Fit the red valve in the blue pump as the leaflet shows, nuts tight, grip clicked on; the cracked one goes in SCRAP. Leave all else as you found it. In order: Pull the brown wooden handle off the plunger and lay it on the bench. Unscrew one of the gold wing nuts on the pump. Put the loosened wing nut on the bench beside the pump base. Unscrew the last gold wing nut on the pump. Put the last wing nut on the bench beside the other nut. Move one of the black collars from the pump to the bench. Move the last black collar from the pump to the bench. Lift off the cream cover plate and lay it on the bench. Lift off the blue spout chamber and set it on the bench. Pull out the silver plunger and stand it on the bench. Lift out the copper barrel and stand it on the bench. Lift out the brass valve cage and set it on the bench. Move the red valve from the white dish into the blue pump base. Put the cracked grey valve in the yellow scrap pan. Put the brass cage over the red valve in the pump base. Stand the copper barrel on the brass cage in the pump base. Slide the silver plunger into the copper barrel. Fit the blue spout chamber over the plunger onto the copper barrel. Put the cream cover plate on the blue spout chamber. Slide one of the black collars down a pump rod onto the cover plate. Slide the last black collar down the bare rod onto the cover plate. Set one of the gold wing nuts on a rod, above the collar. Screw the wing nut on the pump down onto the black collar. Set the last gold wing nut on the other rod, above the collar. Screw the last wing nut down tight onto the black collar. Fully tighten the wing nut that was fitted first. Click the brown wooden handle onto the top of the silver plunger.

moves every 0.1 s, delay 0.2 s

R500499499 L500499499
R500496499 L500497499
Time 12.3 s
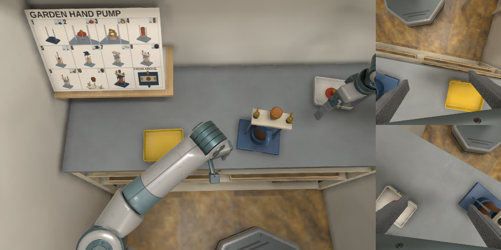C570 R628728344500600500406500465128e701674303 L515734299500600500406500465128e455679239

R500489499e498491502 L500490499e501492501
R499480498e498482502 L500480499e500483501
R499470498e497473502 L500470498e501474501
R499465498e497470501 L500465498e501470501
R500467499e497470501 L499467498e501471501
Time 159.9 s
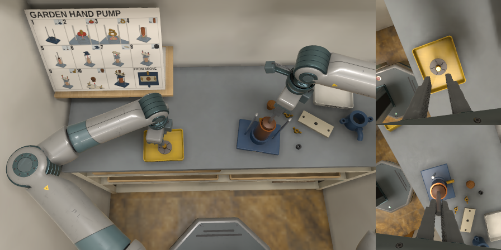C570 R575715338501600500555500583012e651644300 L479753327500600500516500599031e406683284

hold
hold
R500509499
R500520499
R501530499
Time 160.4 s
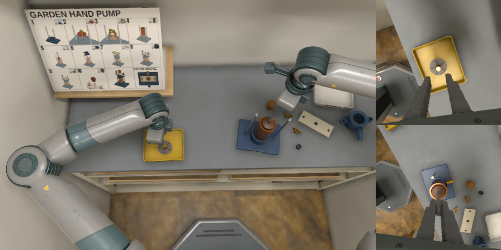C570 R575715338501600500555500583012e651644300 L479753327500600500516500599031e406683284

R501533499500500501500e500516508
R501530498
R501525498
R501518498
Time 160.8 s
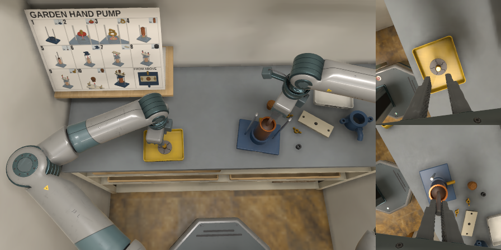C570 R575723338501600500555500583012e652648302 L479753327500600500516500599031e406683284

R501513498
R501511499
R500509499
R500506499
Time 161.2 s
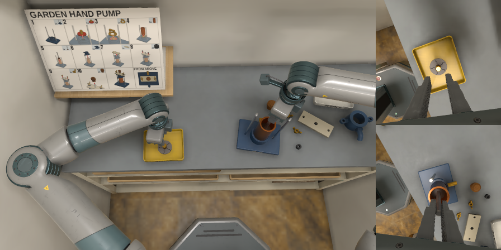C570 R575731338500600500555500583012e652651303 L479753327500600500516500599031e406683284

hold
hold
R501500499500500500521
R501499499
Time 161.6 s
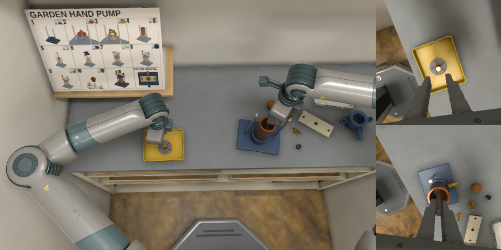C570 R575733338500600500555500583012e652652304 L479753327500600500516500599031e406683284

R501497499
R500493499
R500482499
R501470499
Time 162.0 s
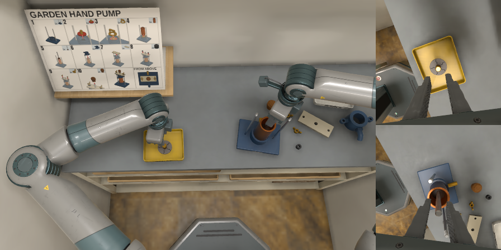C570 R575733338500600500555500583033e652652304 L479753327500600500516500599031e406683284

R504459500
R511456500500501500506e504481488
R529468503500502500500
R549484506500503500506
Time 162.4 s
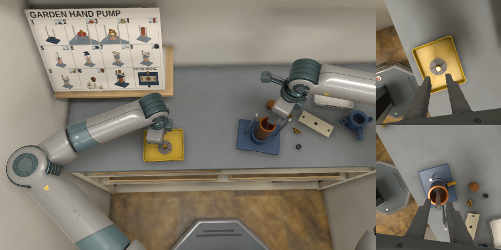C570 R575726338500600500555500583033e652649302 L479753327500600500516500599031e406683284

R564501509500503500500
R571512510500504500506
R572521510500504500500e544523478
R570527509500504499507e541524478
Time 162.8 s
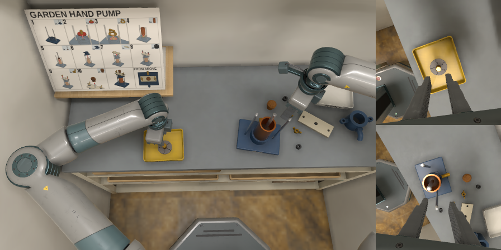C570 R587718340500600500557500582045e661648296 L479753327500600500516500599031e406683284

R567533509500504499500e537526479
R565536509500504499506e534528480
R564539509500504500500e531529481
R564539509500504500506
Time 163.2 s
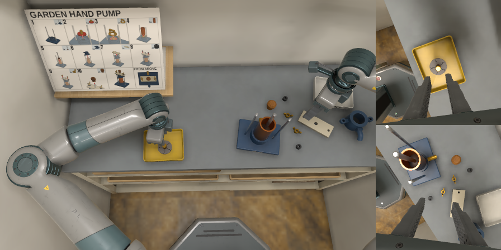C570 R609726343500600500561500579058e675655289 L480753327500600500516500599031e406683284

R564540509
R564540508500503499506
R564540508501504499500
R564540509501504499506e517522485
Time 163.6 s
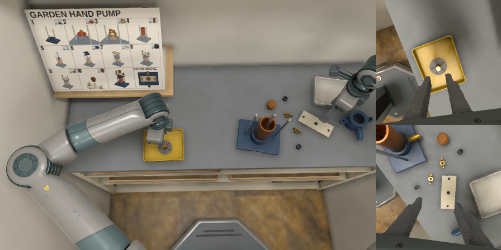C570 R629739347499600500564501577070e685664282 L480753327500600500516500599031e406683284

R563539509501504499500
R563538509500504499506
R562538508500504500500
R560537508501504500500
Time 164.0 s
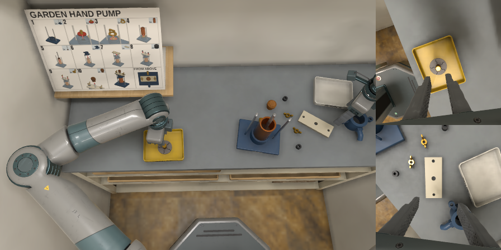C570 R650752350500600500567500574082e692672276 L480753327500600500516500599031e406683284

R552532507
R540525505501502499500
R525514503
R512506501500501499503
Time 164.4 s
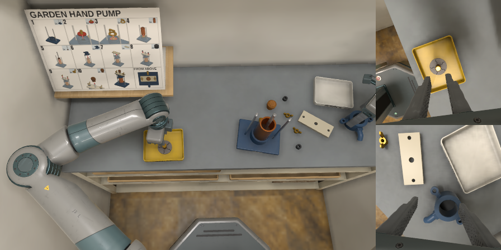C570 R669764353499600500570501571088e695679273 L480753327500600500516500599031e406683284

R504501500
hold
hold
hold
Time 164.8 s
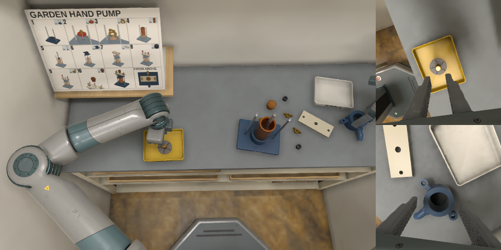C570 R675768354500600500571500570091e696681273 L480753327500600500516500599031e406683284

hold
hold
hold
hold
R498498499
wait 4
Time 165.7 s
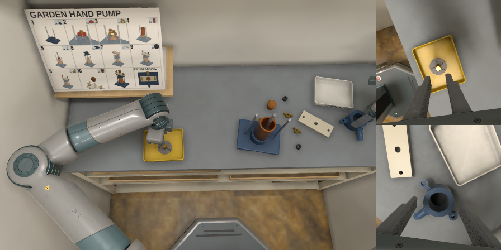C570 R675768354500600500571500570091e695681273 L480753327500600500516500599031e406683284

R500509499
R500519499
R501528499
R500530499e496509507
R500526499
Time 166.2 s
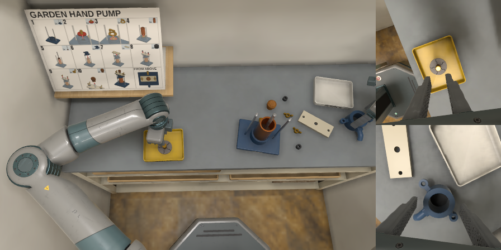C570 R675770354500600500571500570091e695682273 L480753327500600500516500599031e406683284

R499518499
R499510499
hold
hold
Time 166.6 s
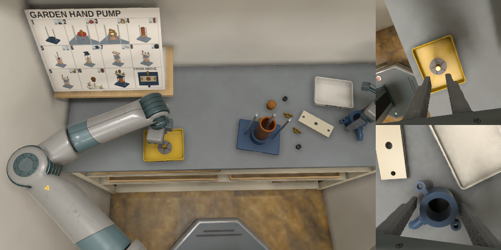C570 R675779354500600500571500570091e695685275 L480753327500600500516500599031e406683284

hold
hold
R500498500501501500469
hold
hold
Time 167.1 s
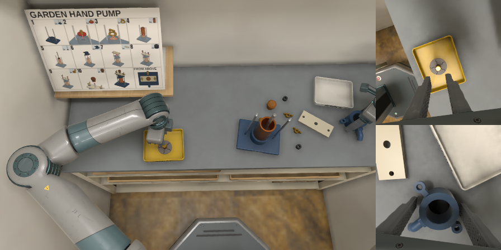C570 R675780354500600500571500570091e694685275 L480753327500600500516500599031e406683284

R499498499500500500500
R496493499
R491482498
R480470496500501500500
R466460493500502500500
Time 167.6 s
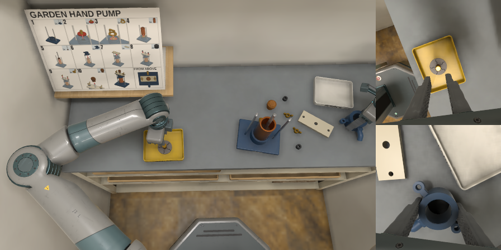C570 R675780354500600500572500570072e695685275 L480753327500600500516500599031e406683284

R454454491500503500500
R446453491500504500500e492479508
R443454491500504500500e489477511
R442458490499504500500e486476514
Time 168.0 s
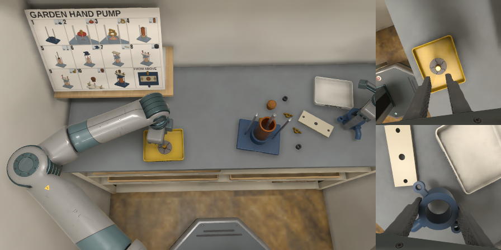C570 R667770352500600500573500569072e695681274 L480753327500600500516500599031e406683284

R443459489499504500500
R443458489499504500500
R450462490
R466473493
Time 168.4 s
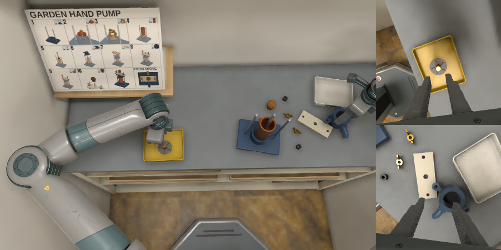C570 R649756350500600501576499565060e691674277 L480753327500600500516500599031e406683284

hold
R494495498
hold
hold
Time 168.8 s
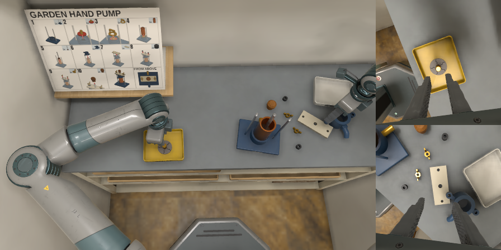C570 R636747348501600500577499563060e688669280 L479753327500600500516500599031e406683284

R508507502500497500506
R518516506500494500516
R531527510500489500500
R540535513500486500510
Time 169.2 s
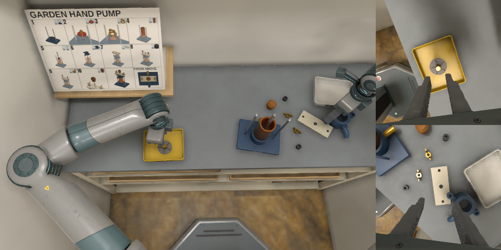C570 R636747348500600500577500564064e688669281 L480753327500600500516500599031e406683284

R544540515500484500500
R545540515501484500504
R538534513501487500500
R530526509501490500500
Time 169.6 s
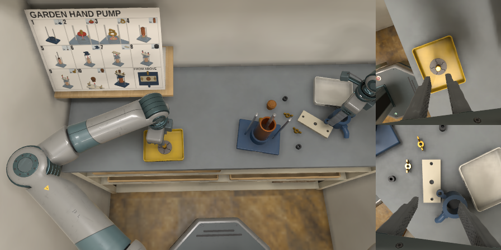C570 R647757352500600499568500574086e690675280 L480753327500600500516500599031e406683284

R518515506
R509507502
hold
hold
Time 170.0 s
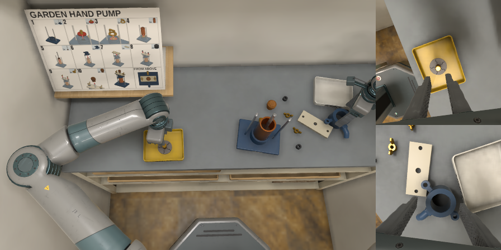C570 R658767356500600500558501582090e691680279 L480753327500600500516500599031e406683284

hold
R500509499500499500500e497501504
R500519500
R500528500
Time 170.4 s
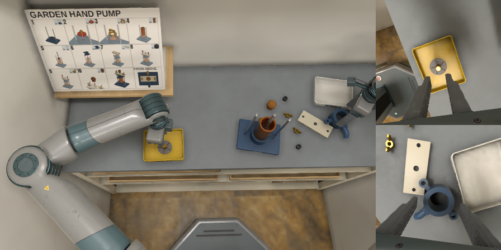C570 R659768356500600500557500582090e691681279 L480753327500600500516500599031e406683284

R500531500
R500526499
R500519499
R499510499
